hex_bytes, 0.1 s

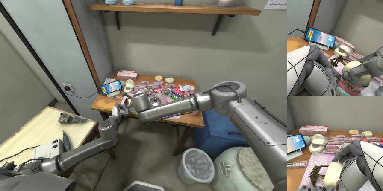R -70 553 495, -45 86 23, 45 0 90, 63, tips 12 12 134, 26 90 135, 7 93 135, -11 87 131. L -101 594 475, 67 50 55, 61 6 -79, 0, tips 22 -48 87, 19 -52 134, 7 -47 81, -10 -44 71. Camera 628, 0 71 71, 100 0 0

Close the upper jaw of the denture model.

7F47FF812800800800892800800800800800800800800800800800800800800800800800800FFF800800800800800800800800800800800800
